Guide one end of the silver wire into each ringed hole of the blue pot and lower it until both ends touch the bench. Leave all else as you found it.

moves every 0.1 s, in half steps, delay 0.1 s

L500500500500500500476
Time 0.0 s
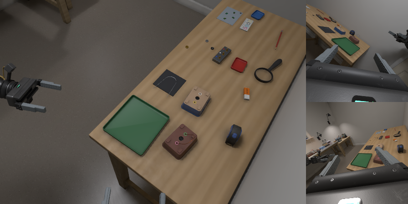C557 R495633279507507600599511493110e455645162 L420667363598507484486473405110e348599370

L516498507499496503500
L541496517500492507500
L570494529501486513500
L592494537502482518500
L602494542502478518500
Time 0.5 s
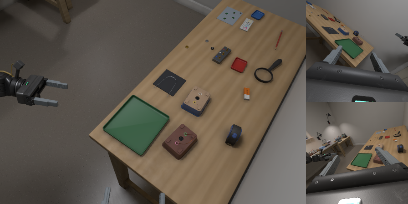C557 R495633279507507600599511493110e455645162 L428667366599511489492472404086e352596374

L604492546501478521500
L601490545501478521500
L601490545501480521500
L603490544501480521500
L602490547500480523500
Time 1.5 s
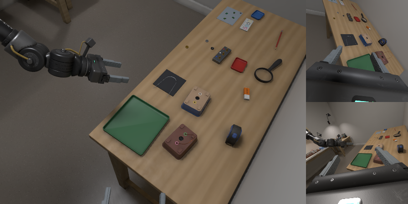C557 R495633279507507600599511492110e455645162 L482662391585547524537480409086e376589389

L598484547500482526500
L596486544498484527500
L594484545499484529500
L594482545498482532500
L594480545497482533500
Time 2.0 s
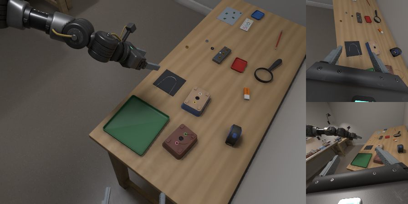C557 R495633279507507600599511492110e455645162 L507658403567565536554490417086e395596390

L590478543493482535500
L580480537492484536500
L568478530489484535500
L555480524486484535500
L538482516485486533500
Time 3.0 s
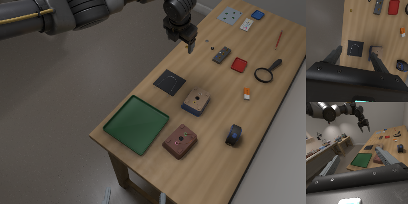C557 R495633279507507600599511493110e455645162 L532650414515595527574507433086e462582373

L469498477470488516500e533440484
L470502474471490514500e509466499
L477502482479494508500e495488508
L483502487485496507500e493502507
L490500495
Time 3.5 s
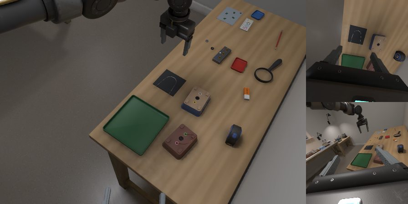C557 R495633279507507600599511493110e455645162 L525649409501600502579500439086e469569370

L495500496497498502500
hold
hold
hold
hold
hold
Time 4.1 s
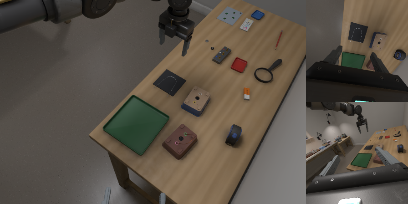C557 R495633279507507600599511493110e455645162 L524649408500600500580500440086e469569370

R499502498 L500504500
R499512498e500512500 L500512500e500512500
R500524500e500526500 L500524500e500526500
R500536500e501540502 L500536500e500538500
R501546502e500544500 L501546502e500546500
R500556500e497546499 L500556500e499552498
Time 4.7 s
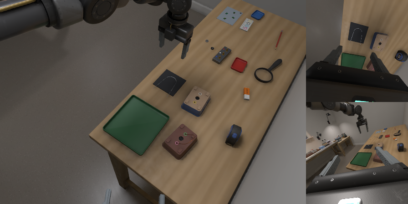C557 R495637279507507600599511493110e455650162 L524654408500600500580500440086e469574370

R500554500e497544499 L500554500e499552498
R499548498e497544499 L500548500e500548500
R499542498e500544500 L502542499e500544500
R500542500e500544500 L501542497e500544500
R500542500e502544499 L500540500e500542500
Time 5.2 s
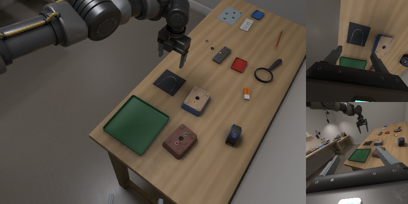C557 R495651279507507600599511493110e455661161 L524667408500600500580500440086e469586370

R500542500e500544500 L500542500e500542500
R500544500e500544500 L500544500e500544500
R500544500e500544500 L500544500e500544500
R500544500e500544500 L500542500e500544500
R500542500e500544500 L500542500e500542500
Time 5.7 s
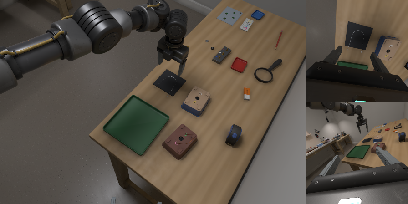C557 R495662279507507600599511493110e455672162 L524678408500600500580500440086e469598370

R500540500e500544500 L500542500e500542500
R500542500e500544500 L500542500e500544500
R500542500e500544500 L500540500e500542500
R500540500e502544499 L500540500e500540500
R499534498e504544500 L500534500e501536502
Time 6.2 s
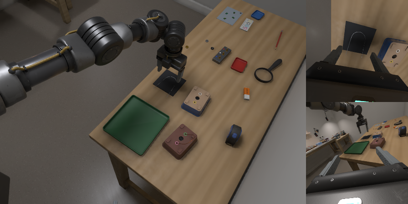C557 R495673279507507600599511493110e455684162 L524689408500600500580500440086e469609370

R499524498e504534500 L500524500e499528503
hold
R500502500
hold
hold
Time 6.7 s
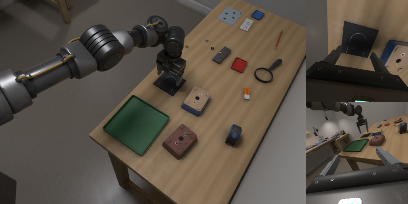C557 R495678279507507600599511493110e455690162 L524694408500600500580500440086e469614371

L499502498
hold
L499508498500502500490
L498522497e494528499
L497536495e488546500
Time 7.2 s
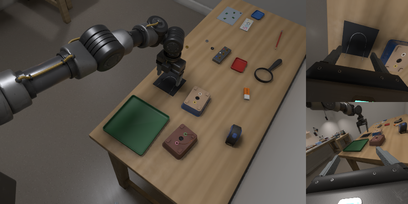C557 R495678279507507600599511493110e455690162 L524695408500600500580500440086e469614370

L496546498e486554497
L499540498e488546496
L499528498e492532495
L500514500e493522497
Le497508499
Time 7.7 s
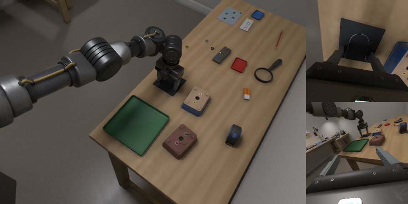C557 R495678279507507600599511493110e455690162 L523704407500600500580500440076e466625370

L500506500499502498500
hold
hold
L500508500500500500484
L500510500500500500482e494514499
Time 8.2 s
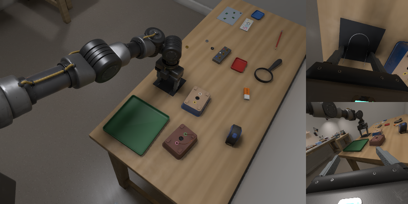C557 R495678279507507600599511493110e455690162 L523704407500600500579500439076e466626369

Le493520497
L498512501499500498493
L501510502e494516499
L501510502500500500497e495520496
L501508502e496514498
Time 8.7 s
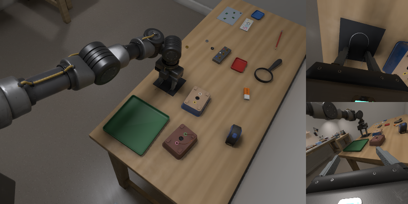C557 R495678279507507600599510493110e455690162 L523704407500600500579500439053e465629369

hold
L500506500
L500504500
hold
hold
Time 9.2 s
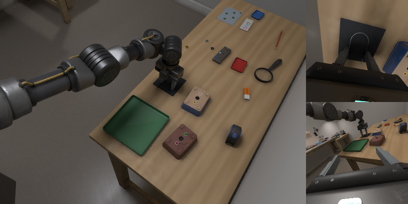C557 R495678279507507600599511493110e455690162 L523704407500600500579500439051e465630369

L500490500
L503478501501500497500
L507468503508500490500
L507470500517500485500
L511468498523502481500
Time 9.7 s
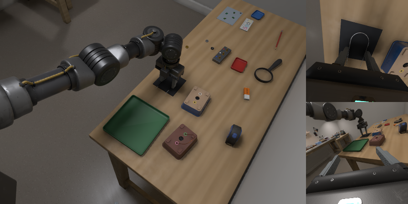C557 R495678279507507600599511493110e455690162 L524700408503600502579499439051e464631370

L517466497528504478500
L520464495532506475500e467578478
L524464492532508475500e465582470
L524466490532512475500e461574472
L528466488533514477500
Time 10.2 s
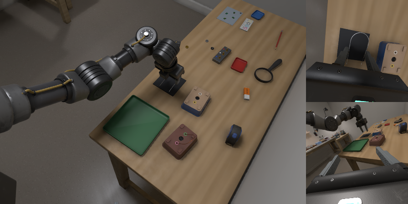C557 R495678279507507600599511493110e455690162 L528691407522594526577500436051e456648366

L529468486532516480500
L534468483531520481500
L536470478529524482500
L537472477529526482500
L538476474526530481500
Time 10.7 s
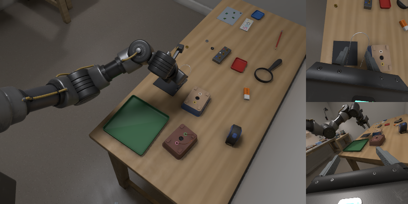C557 R495678279507507600599511493110e455690162 L536683403543578545567506426051e445656368

L538480474523532483500
L538484474520534487500
L538486474517536489500
L536488475514538489500
L532490475510540489500
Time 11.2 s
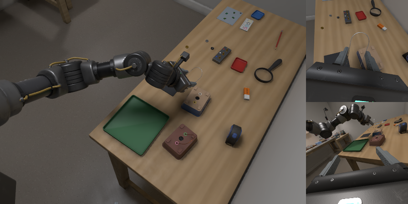C557 R495678279507507600599511493110e455690162 L546678396564563544545515412051e436652376

L527494479506540491500
R500500500 L524496478504542491500
L522498479501542490500e491496508
L518498479499540491500
L514500482495540492500
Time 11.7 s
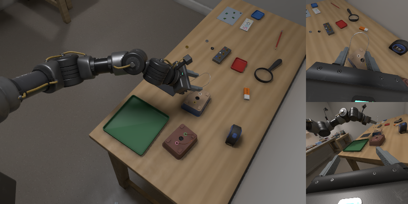C557 R495678279507507600599511493110e455690162 L552677391580556524516518403051e433649379

L512500485492540491500
L508502486490540492500
L506504487490540492500
L503506489487540491500
L501506490485538491500
